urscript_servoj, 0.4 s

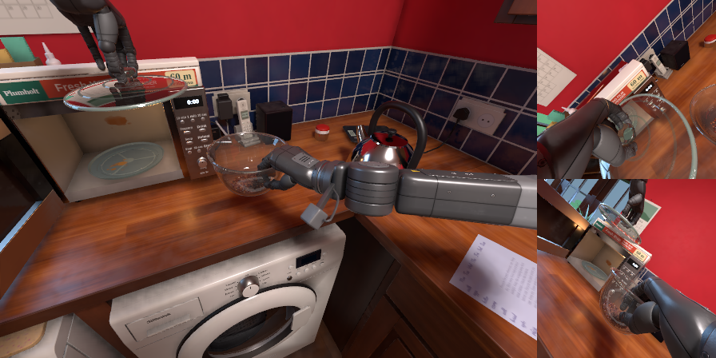R joints 102 44 -99 120 26 -30 73, 499 6 1085, 42 44 -79, 54 57 61, 0, tips 15 42 123, 21 58 125, 3 53 125, -12 54 120, -28 60 109. L joints 138 37 -105 71 94 -87 42, 559 268 1291, 0 0 -100, -98 -19 0, 29, tips 15 -25 124, 22 -69 125, 4 -69 125, -13 -64 122, -27 -66 109. Torso joints 286. Base. Head 0 34. Camera 106 2 1390, 80 0 -60, 0 -100 0
servoj([1.7765, 0.7740, -1.7216, 2.0894, 0.4574, -0.5149, 1.2782]) # right
rq_move(255) # right
set_thumb([0.015, 0.042, 0.123]) # right
set_index([0.021, 0.058, 0.125]) # right
set_middle([0.003, 0.053, 0.125]) # right
set_ring([-0.012, 0.054, 0.120]) # right
set_little([-0.028, 0.060, 0.109]) # right
servoj([2.4127, 0.6452, -1.8362, 1.2405, 1.6446, -1.5137, 0.7300]) # left
rq_move(179) # left
set_thumb([0.015, -0.025, 0.124]) # left
set_index([0.022, -0.069, 0.125]) # left
set_middle([0.004, -0.069, 0.125]) # left
set_ring([-0.013, -0.064, 0.122]) # left
set_little([-0.027, -0.066, 0.109]) # left
set_torso([0.286])
set_base([0.000, 0.000, 0.0000])
set_head([0.0002, 0.5996])

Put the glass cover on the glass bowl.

servoj([1.7623, 0.7847, -1.7092, 2.0948, 0.4320, -0.5123, 1.2836]) # right
set_thumb([0.013, 0.076, 0.104]) # right
set_index([0.020, 0.036, 0.114]) # right
set_middle([0.004, 0.046, 0.121]) # right
set_ring([-0.011, 0.048, 0.117]) # right
set_little([-0.027, 0.058, 0.109]) # right
servoj([2.4126, 0.6381, -1.8360, 1.2357, 1.6447, -1.5153, 0.7305]) # left
rq_move(218) # left
set_thumb([0.017, -0.047, 0.117]) # left
set_index([0.020, -0.054, 0.121]) # left
set_middle([0.004, -0.061, 0.122]) # left
set_little([-0.027, -0.065, 0.109]) # left
set_base([-0.006, 0.012, 0.1095])
set_head([-0.0019, 0.5992])
